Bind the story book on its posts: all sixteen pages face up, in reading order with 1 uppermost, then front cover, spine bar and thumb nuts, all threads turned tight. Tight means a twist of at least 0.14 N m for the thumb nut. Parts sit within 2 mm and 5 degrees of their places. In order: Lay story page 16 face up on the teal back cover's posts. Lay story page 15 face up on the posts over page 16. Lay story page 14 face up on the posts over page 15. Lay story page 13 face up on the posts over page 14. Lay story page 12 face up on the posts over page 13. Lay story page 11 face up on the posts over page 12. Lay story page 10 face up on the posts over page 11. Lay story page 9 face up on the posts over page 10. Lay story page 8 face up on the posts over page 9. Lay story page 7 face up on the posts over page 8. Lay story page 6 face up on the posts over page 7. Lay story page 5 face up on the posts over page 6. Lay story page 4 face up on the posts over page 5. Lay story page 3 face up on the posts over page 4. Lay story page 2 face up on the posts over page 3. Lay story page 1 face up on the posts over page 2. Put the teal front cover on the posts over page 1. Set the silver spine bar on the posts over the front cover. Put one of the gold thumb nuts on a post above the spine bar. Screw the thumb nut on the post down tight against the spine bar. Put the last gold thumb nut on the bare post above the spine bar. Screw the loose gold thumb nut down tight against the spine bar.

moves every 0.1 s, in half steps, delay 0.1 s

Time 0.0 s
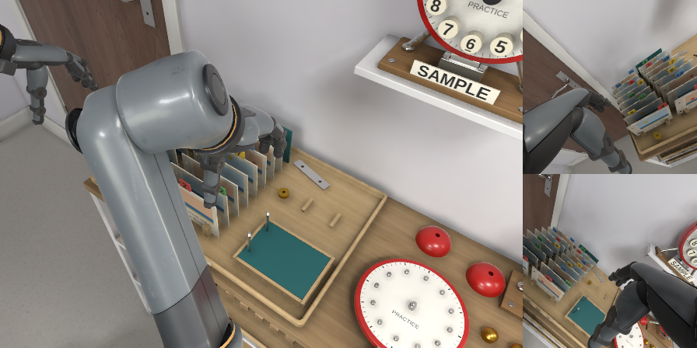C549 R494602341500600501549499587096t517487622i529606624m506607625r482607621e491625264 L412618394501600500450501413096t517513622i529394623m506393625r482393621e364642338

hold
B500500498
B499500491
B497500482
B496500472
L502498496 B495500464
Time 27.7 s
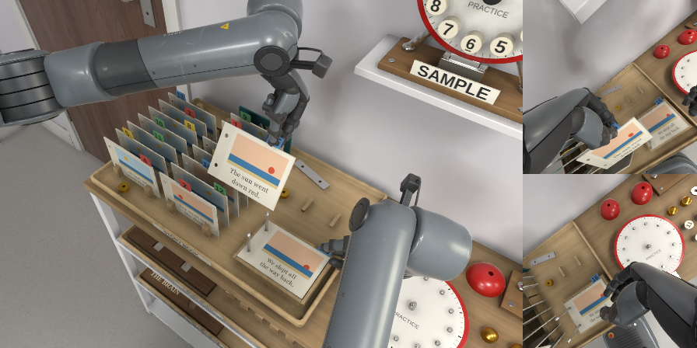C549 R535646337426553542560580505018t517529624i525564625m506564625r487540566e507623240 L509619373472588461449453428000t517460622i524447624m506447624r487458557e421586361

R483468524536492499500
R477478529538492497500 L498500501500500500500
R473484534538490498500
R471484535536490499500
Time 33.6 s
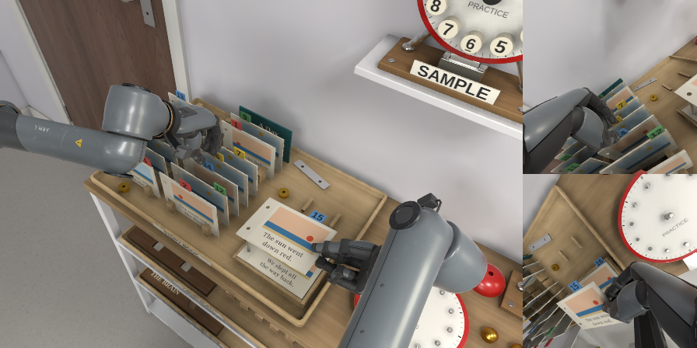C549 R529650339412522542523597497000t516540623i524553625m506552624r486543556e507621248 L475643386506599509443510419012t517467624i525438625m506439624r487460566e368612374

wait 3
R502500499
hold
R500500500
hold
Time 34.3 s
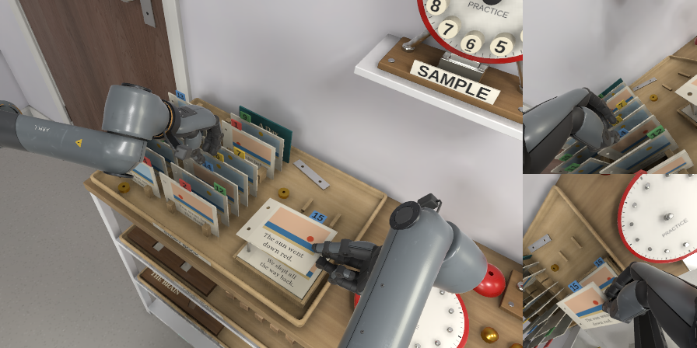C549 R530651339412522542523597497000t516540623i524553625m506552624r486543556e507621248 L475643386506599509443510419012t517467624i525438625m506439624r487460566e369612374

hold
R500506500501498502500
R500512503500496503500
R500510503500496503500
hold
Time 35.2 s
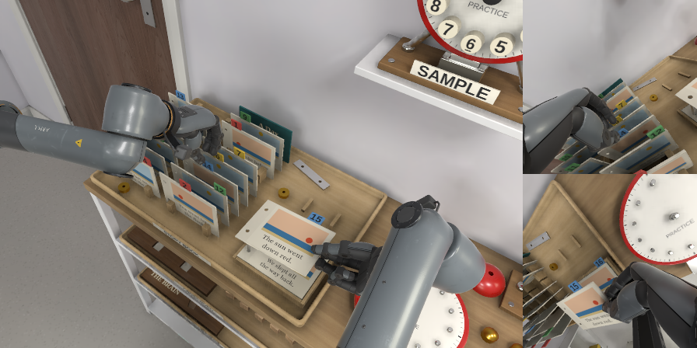C549 R530652339411521540522598498000t516540623i524553625m506552624r486543556e507620250 L475643386506599509443510419012t517467624i525438625m506439624r487460566e369612374

R502510499 L502522499
R502514499 L502528499
R499518498 L500530497t500497500i500503500m500502501
R499520498 L499522498t500494500i500505500m500504501
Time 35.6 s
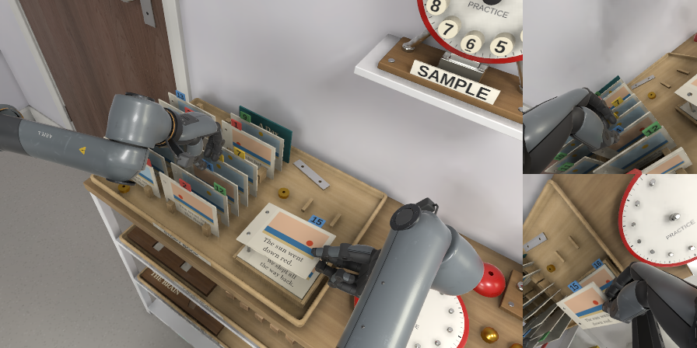C549 R530655339411522540522597497000t516540623i524553625m506552624r486543556e507621250 L476648386506599508443510419012t517467624i525439625m506439624r487460566e368612373

R498518501 L500510500m500505500
R498518501 Lt500495500i500505500m500506500
R500518500 Lt500495500i500505500m500506500
Lt500497500i500505500m500503500
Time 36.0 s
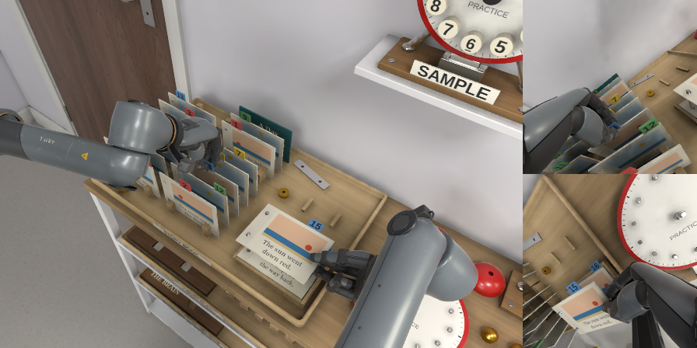C549 R530659339411521540522597497000t516540623i524553625m506553624r486543556e506621251 L476650386506599509443510419001t517462624i524444625m506444625r487460566e368614373

R500502500 Lt501488496i500505498m500505497r500500499
Lt503475489i499510495m500510493r500500497
Lt505466482i499515492m500515490
Rt504523490i499485493m500490495 L500496500t505469483r500500497
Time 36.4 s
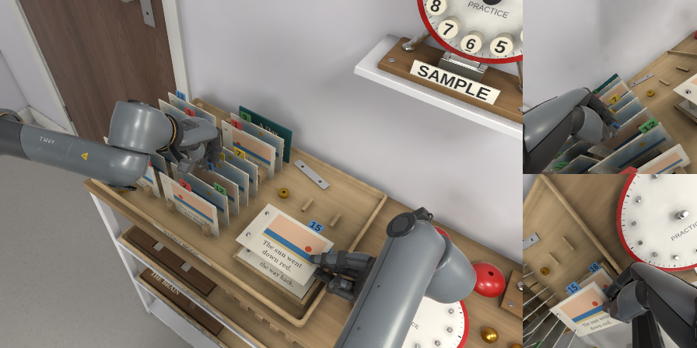C549 R530660339411521540522597497000t516540623i524553625m506553624r486543556e506622251 L476650386506599508443510419000t517459624i524445625m506445625r487460564e368614373

R500502500498500497500t501508497i500495498m500497498 L500480500t505469484i499517492m500517491r500500497
R500502500495500494500t500499500i500501500m500501500 L500460500
R498504501493500490500t500499500i500501500m500501500 L502442503498500501500r500500497
R497506500491500487500t500498500i500501500m500501500 L504428509494500505500
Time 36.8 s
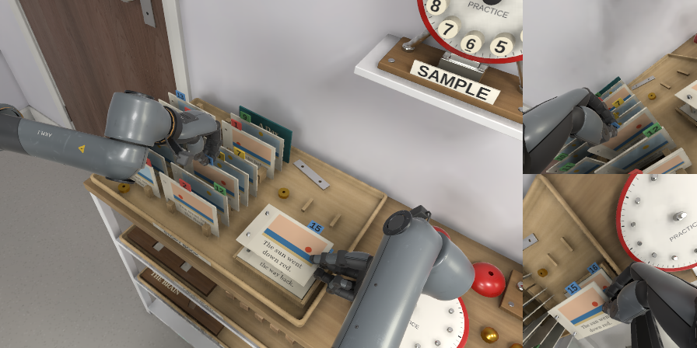C549 R530660339412525540525597495000t516538623i524555625m506554625r486543556e506622251 L476644386506599508443510419000t516459623i524446624m506446624r487460561e368612373

R493508500489500485500t500498500i500502500m500502500 L511416515486500508500r500499497e530458521
R488506501489500485500t500494500i501509500m500506499r500499502 L517412520481500511500
R493506500489500485500t501493500i501508499m500507499r500499505 L522412521477500516500
R502504496487500482500t501495500i500505499r500499505 L529420513476500518500m500516491r500499499
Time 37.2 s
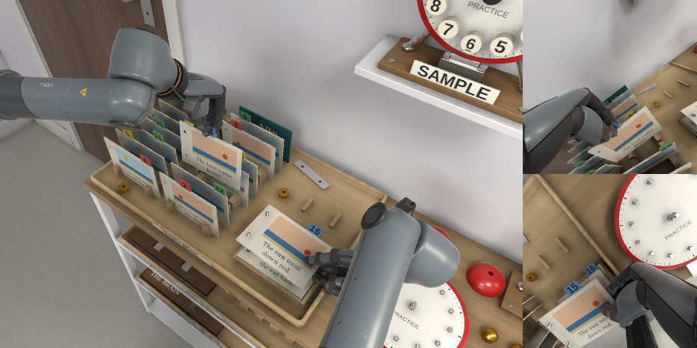C549 R529662339415538537536593487008t516534623i525560625m506558624r486543557e505622250 L478626389499600497442497418000t517459623i524446624m506446624r487459558e375604377

R510506493485500479500t501499501m500502501r500499505 L547448493474500519500
R513508491485500476500i500499500r500499505 L563482474474500519500
R518506487488500479500r500499504 L569504465474500519500r500499499
R518498487492500486500t500498500i500502500m500502500r500499503e513488493 L569510463476500518500
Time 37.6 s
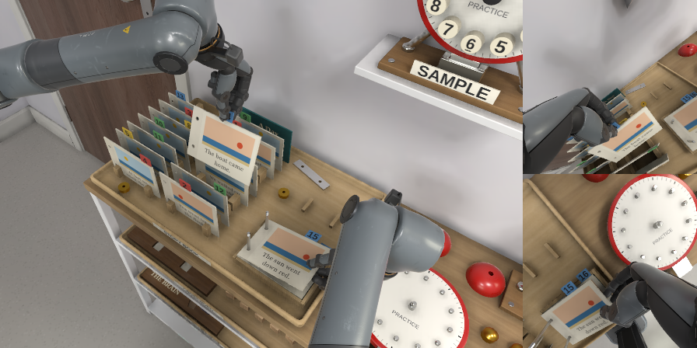C549 R531665337423555532550584478014t517531624i525562625m506562625r487541564e506621249 L489617386484596477444473422000t517459623i524446624m506446624r487458557e393595376

R514480492503498493500i500502500 L560510467479500515500
R508464497515496497500 L547508473484500512500
R506448501526494496500 L535506480489500508500
R507436503532492497500 L524504485491500504500
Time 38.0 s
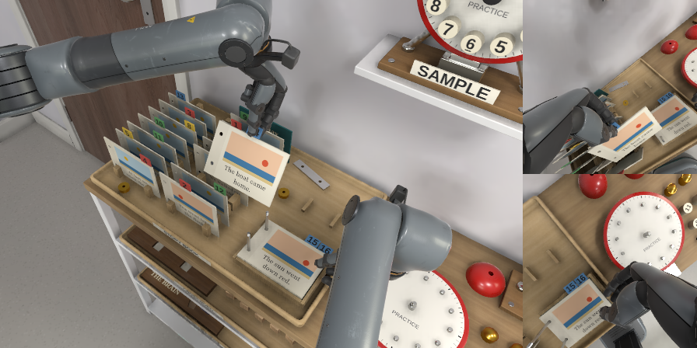C549 R534658336425556535556582486018t517529624i525564625m506564625r487540566e508620243 L502619378473589462449454428000t517459623i524446624m506446624r486457556e414588367

R505434504535490497500 L511502492
R502438506536492496500
R493448515536492496500 L498500501500498500500
R486460522536492496500
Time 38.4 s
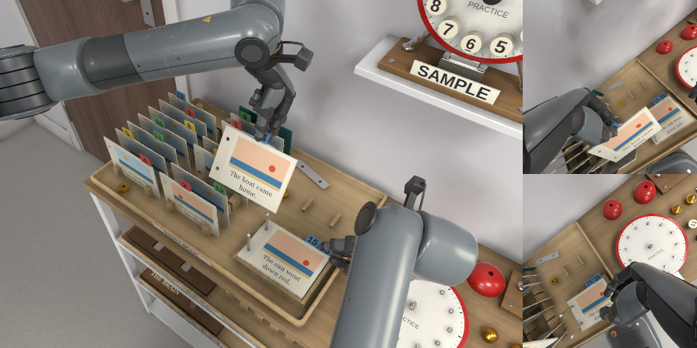C549 R535645337425550544558581509018t517529624i525564625m506564625r487540566e508621238 L503620377472588460449452429000t517459623i524446624m506446624r486457556e416588365

R481474528535492497500 L500500500500500500500
R476480532535492497500
R471484535536492496500
R471486535536492496500
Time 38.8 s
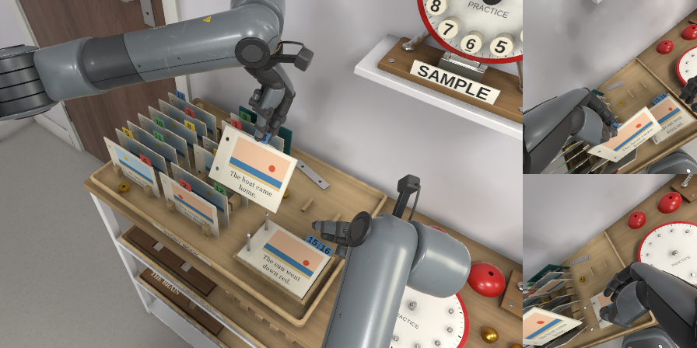C549 R530639344423539551559573534018t517529624i525564625m506564625r487540566e504626236 L503620377472587460449451429000t517459623i524446624m506446624r486457556e416588365

R471484535538492498500
R473484534536492496500
R474484536535492497500
R475486533532492497500
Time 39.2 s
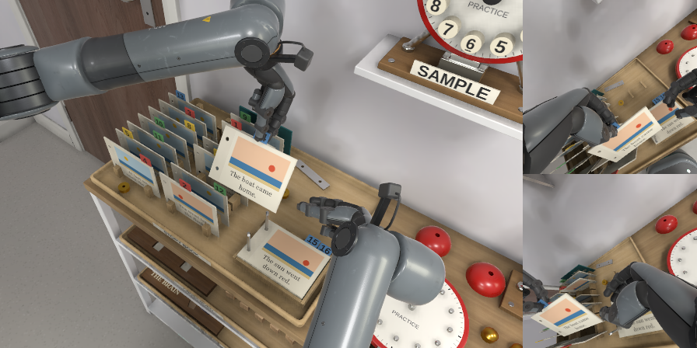C549 R523635353420525555558557558018t517529624i525564625m506564625r487540566e497632238 L503620377472587460449452429000t517459623i524446624m506446624r486457556e416588365

R479490525525494497500
R487494517519498499500
R494496509
hold
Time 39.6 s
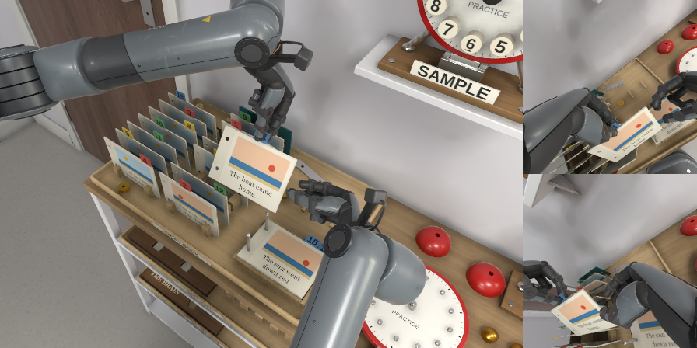C549 R520633357419519556558547567018t517529624i525564625m506564625r487540566e494634239 L503620377472587460449452429000t517459623i524446624m506446624r486457556e416588365

hold
Lt506469484
hold
hold
R490502503501494502500
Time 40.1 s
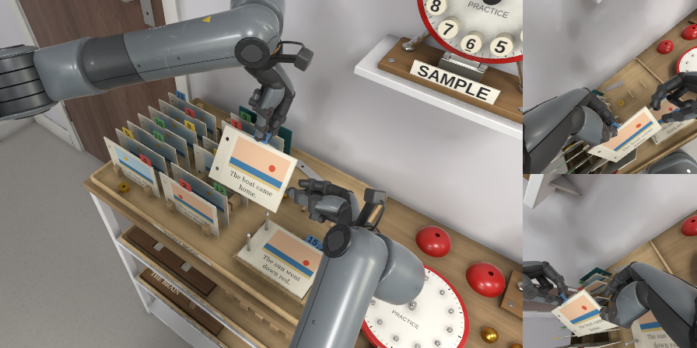C549 R520633357419519556558547567018t517529624i525564625m506564625r487540566e494635240 L503620377472587460449452429000t517459623i524446624m506446624r486457556e416588365

R477502506501488502500t500504500i500497500m500497500
R475500510501492502500t500506500i500495500m500494500
R479498512
R483500510t500505500i500495500m500494500
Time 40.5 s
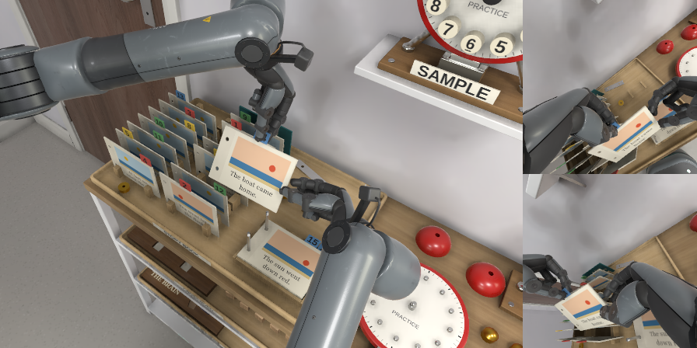C549 R517633359416518552553547570013t517532624i525562625m506562625r487540566e494635241 L503620377472587460449452429000t517459623i524446624m506446624r486457556e416588365

R487500507t500505500i500495500m500494500
R492500503t500505500i500495500m500494500
R495500504t500505500i499494500m500495500
Rt500501499i500499499m500498499
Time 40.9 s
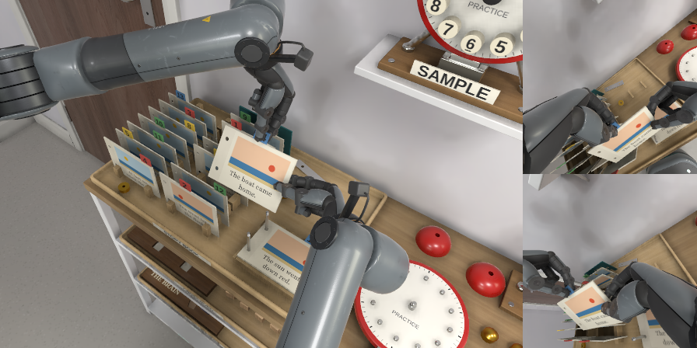C549 R514633360416517552553547570001t517538624i524556625m506554625r487540566e493635242 L503620377472587460449452429000t517459623i524446624m506446624r486457556e416588365

R497498502t502513495i500494497m500494496r500500499
Rt504525488i499489494m500489492r500500497
Rt505532484i499484493m500485491
Rr500500497
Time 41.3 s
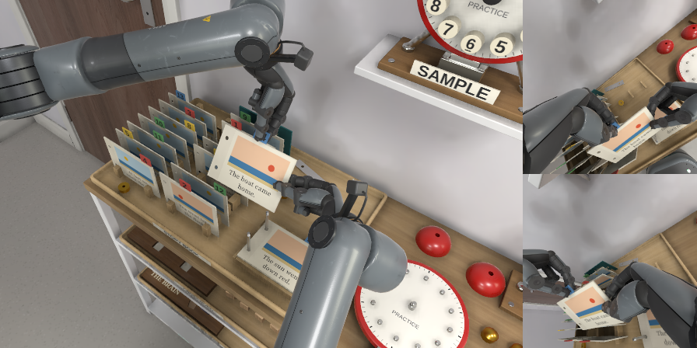C549 R513633361416517552553547570000t517540623i524555624m506553624r487540565e493635242 L503620377472587460449451429000t517459623i524446624m506446624r486457556e416587365

Rr500500497
Lt505476489i499513494m500512493
Rr500500497 L500498500t501492497i500504498m500504498
Lt500501500i500499500m500499500
Rr500501497 Lt500501500i500499500m500499500
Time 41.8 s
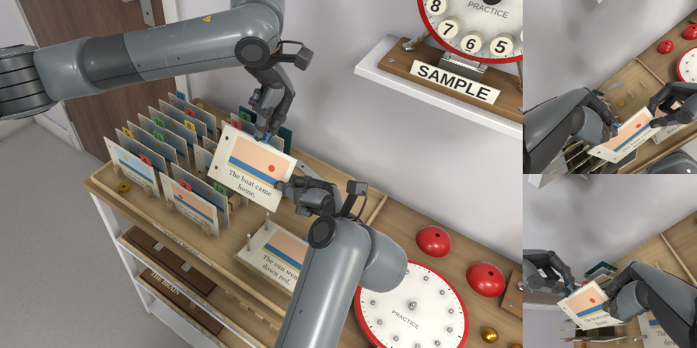C549 R513633361416517552553547570000t517540623i524555624m506553624r487540561e493635242 L503619377472587460449451429000t517459623i524445624m506446624r486457556e416587365

L501496502t500501500i500498500m500498500
L506480508t500502500i500498500m500498500
R500500497498500501500r500501498 L507466520502500499500t500506500i501495500m500494500r500501502
R505502494492500503500 L491474539506500495500t500506500i500495500r500501505
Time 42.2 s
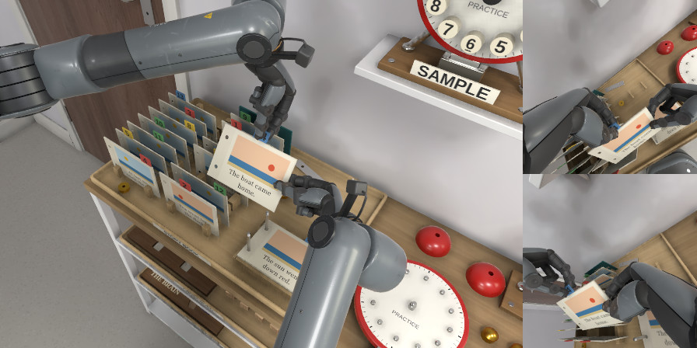C549 R513633361416517552553547570000t517540623i524555624m506553624r487541558e493635242 L504616378472588460449452429003t517462624i524442625m506443625r486457556e417584365

R509504489487502507500 L469488557511500492500i500497500r500503506
R511504485481502508500 L447508570515500489500m500499500r500502506e437520546
R513506481475502510500 L436522576516500488500r500501505
R516508478471502514500 L429528576516500488500r500500504
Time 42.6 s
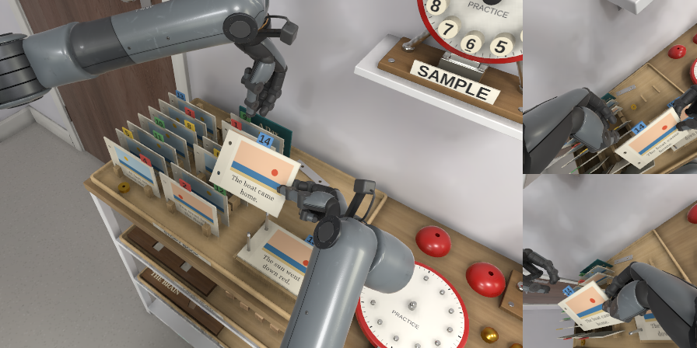C549 R516634358416519551551558564000t517540623i524555624m506553624r487542556e496633241 L496616392478592469447462425012t517467624i525438624m506439625r487460563e405588373

R521510475469502515500 L432528574518500487500
R522508472469502515500 L434528572518500487500
R522508472469504515500 L432530574519500489500
R520508473469502515500 L432530574519500489500
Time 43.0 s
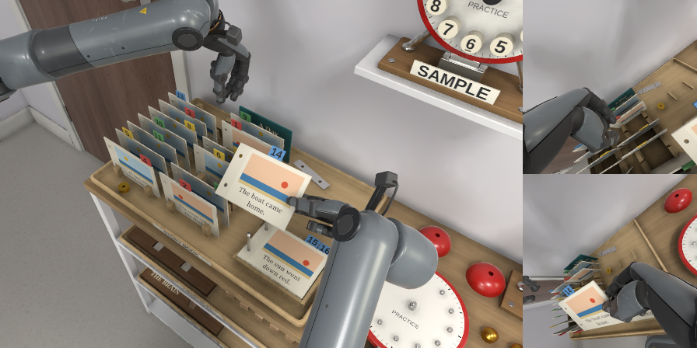C549 R520636352415520548544576547000t517540623i524555624m506553624r487542556e501629241 L482622408487597481444478421012t517467624i525438624m506439625r487460566e386595379

R520510473467502516500 L432530574518500487500e415516509
R520512473467502516500 L432530574518500487500e416512504
R521516475469502515500 L432530574518500487500e423514499
R521526475468502513500 L434530572518500487500e429514494
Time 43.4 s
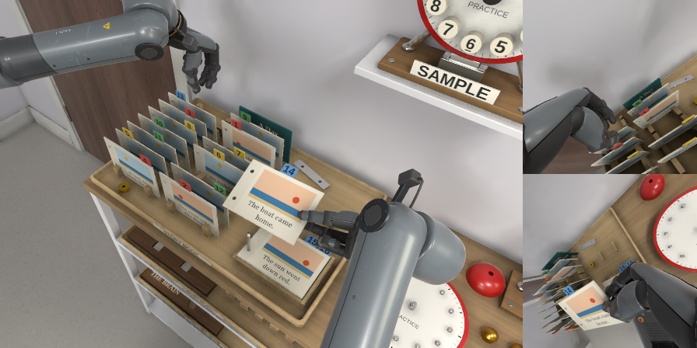C549 R524638347413521545536589528000t517540623i524555624m506553624r487542556e504625243 L469628423496600494442492419012t517467624i525438624m506439625r487460566e372598380

R520534476469502515500 L437532570516500488500e437512491
R518538477474502512500 L449538556513500491500
R515538479477502509500 L462544540511500495500
R511532485483502507500 L479542522
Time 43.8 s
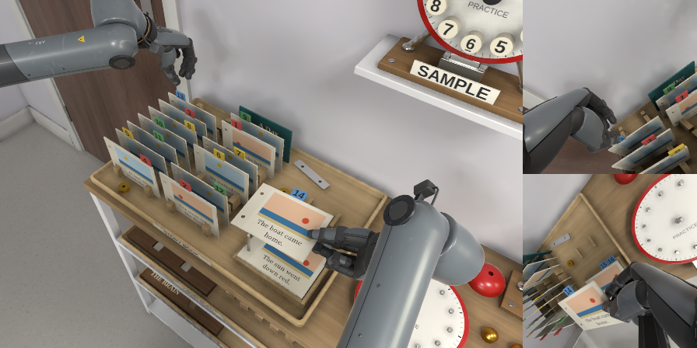C549 R528645342412521542526596507000t517540623i524555624m506553624r486542556e507621246 L456635438504600505442507419012t517467624i525438624m506439625r487460566e358601378

R506524491489500505500 L493534507503498498500
R504512495495500504500 L500520500
L500506500500500500500
hold
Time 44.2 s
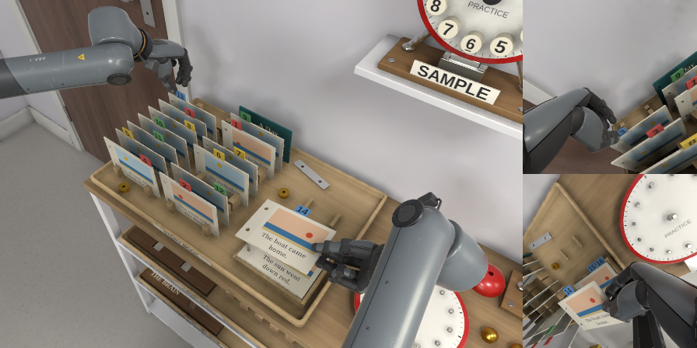C549 R530651339411521541522598498000t517540623i524555624m506553624r487542556e508619248 L454643442506599509443511419012t517467624i525438624m506439625r487460566e356604376

L499500498
hold
hold
R500506500502502496500
R499510498504502495500
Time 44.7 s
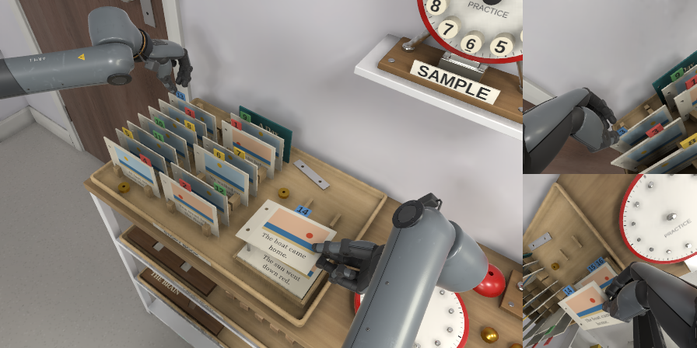C549 R530651339411521541522598498000t517540623i524555624m506553624r487542556e508619248 L454643441506599508443510419012t517467624i525438624m506439625r487460566e356604376

R497508500
R500502500502500499500t505529485i499483492m500486492r500501500
hold
R500500500
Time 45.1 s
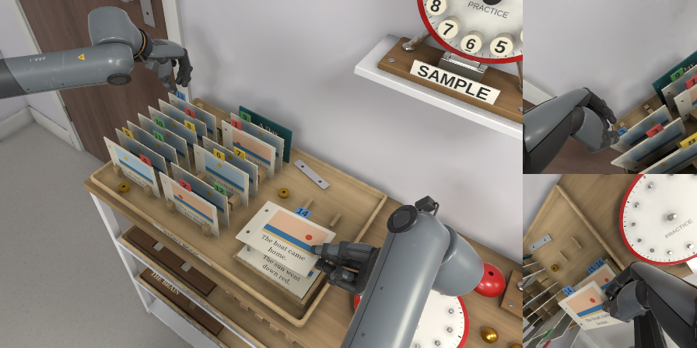C549 R530652339412522542524597499000t517540623i524555624m506553624r486542556e507621247 L454643441506599508443510419012t517467624i525438624m506439625r487460566e356604376

hold
hold
R500504500 L504510499
R500510500 L507522500
R500514500 L507528500
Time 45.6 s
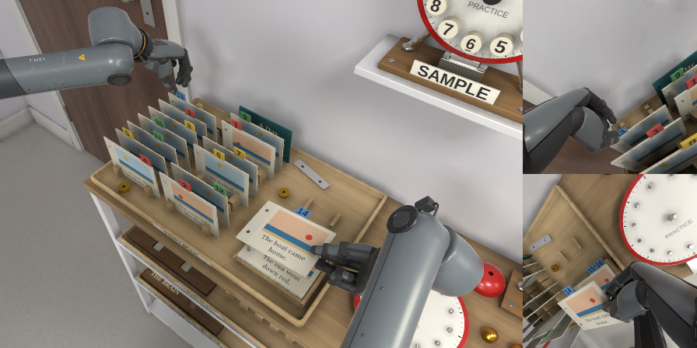C549 R530653339412522542524597499000t517541623i524554624m506553624r486543556e507621247 L454644441506599508443510419012t517467624i525438624m506439625r487460566e356604376

R500518500 L503528500t500497500i500502500m500503500
R500520500 L498520501t500495500i500504500m500505500
R497518500 L499512498i500505500m500505500
R497518500 Lt500495500i500505500m500505500
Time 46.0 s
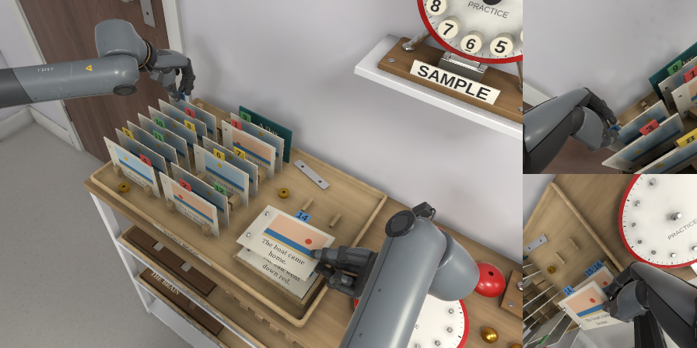C549 R530657339412522542524597499000t517541623i524554624m506553624r486543556e507621248 L455649442506599508443510419008t517465624i525440625m506441625r487460566e357607375

R500518500 Lt500496500i500505500m500505500
Lt500496500i500505500m500505500
Lt501495498i500502499m500503498
R500500500 Lt502482492i499507496m500508495r500499498
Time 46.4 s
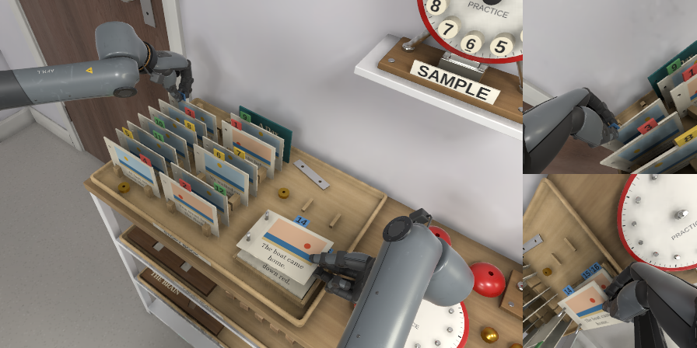C549 R530660339412522542524597499000t517541623i524554624m506553624r486543556e506622248 L455650441506599508443510419000t517462624i524445625m506446625r487460566e357607375

Lt504471486i499513494m500513492r500500497
Rt504522490i499487494m500489494 L500496500t505469484i499515493m500515491
R497502500498500497500t501508497i500496498m500496498 L500478500t505470485r500500497
R496504501495500494500t500499500i500501500m500501500 L500456500r500500497
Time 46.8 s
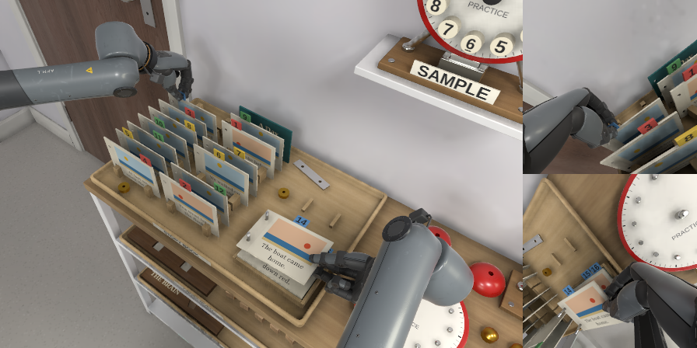C549 R530660339412523542524597499000t517540623i524555624m506553624r486543556e506622248 L455649441506599508443510419000t516459623i524446624m506446624r487460564e357606376

R494506499493500490500t500499500i500501500 L500434500
R493508500492500486500t500498500i500501500m500502500 L498418501r500500497
R492508503493500487500t500498500i500502500m500502500 L500406500e499458516
R494506502493500490500t500495500i500505500m500507500r500499502 L500400497
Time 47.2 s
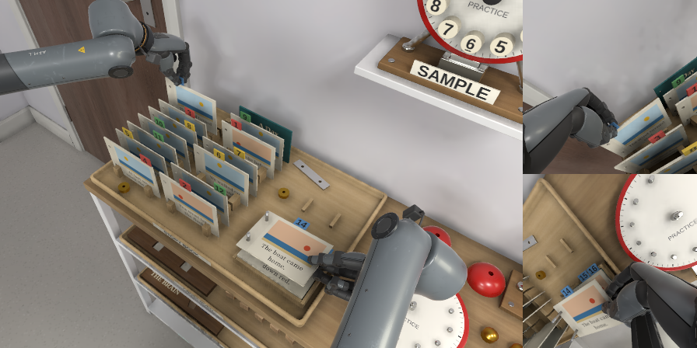C549 R529662339414531541531595494001t517538623i524557625m506555624r486543556e506622247 L455637441506599509442511419000t516459623i524446624m506447624r487460561e357602377

R499504498492500489500t500494500i501506500r500499505 L513408483495500504500r500499498
R505502496488500484500t500496500i500504500r500499505 L527424463490500507500
R510506493485500479500i500501500r500499505 L547456442485500511500
R513508491482500476500t500499501r500499505 L559490425482500513500i499515493r500499499
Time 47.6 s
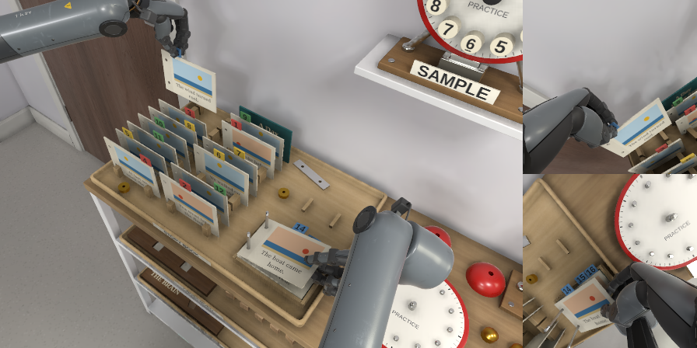C549 R529663339418544538542590487013t517533623i525563625m506561624r487542561e507622247 L459616436503600504442505418000t516459623i524446624m506447624r487459558e363593381

R516506488486500481500r500499504 L565506419479500512500
R518496487492500486500t500497500i500502500m500502500r500499503 L564508417478500514500
R514482492504498492500t500498500r500499502 L564506417479500515500e574488496
R508466497515496497500m500502500 L564506417481500514500
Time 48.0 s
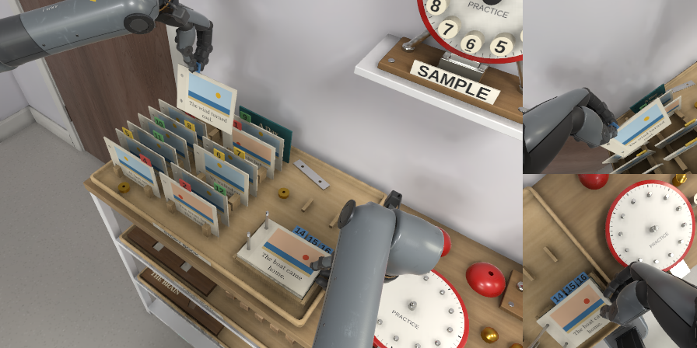C549 R533664337425557534553582479014t517531624i525563625m506562624r487541565e508620246 L470617420494599490443488419000t516459623i524446624m506447624r487458557e375593381

R507448500525494497500 L564506417481500514500
R508436501532492497500e506496464 L561506417481500514500
R505434504534492495500 L562506418481500514500
R501438509534492495500 L560506422481500514500
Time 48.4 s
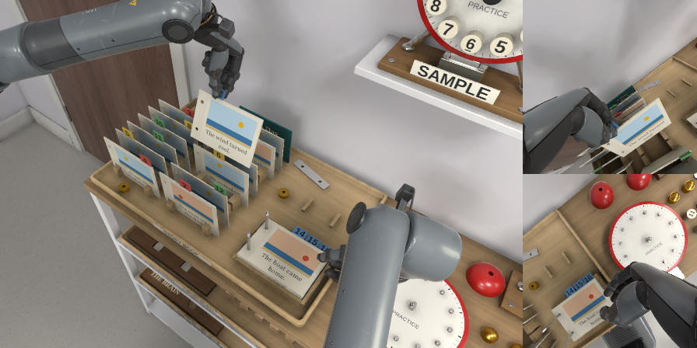C549 R535652337425552541557582499018t517530624i525564625m506564624r487540567e509620238 L485618399481595474445468423000t516459623i524446624m506447624r487458557e397591376

R493450515535490497500 L551506431483500510500
R488462521535490497500 L542506442486500508500
R479472530535492497500 L531504458490500507500
R473480534535492497500 L520502473494500505500
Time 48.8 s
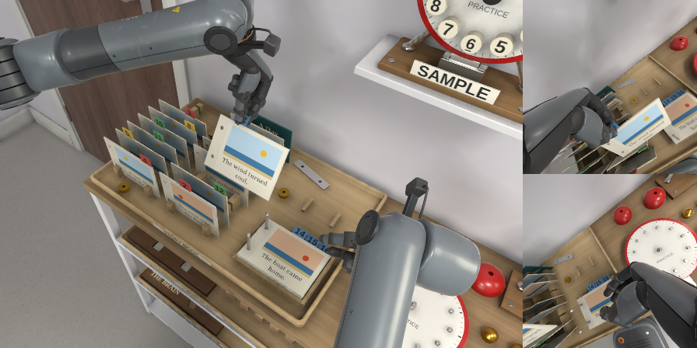C549 R533641341424543548559577524018t517530624i525564625m506564624r487540567e506623235 L496619384474589463449454427000t516459623i524446624m506447624r487458557e409588370

R471482535535492497500 L511502487496500501500
R470484534535492497500 L504500495497500500500
R473482534535492494500
R473484534534494495500
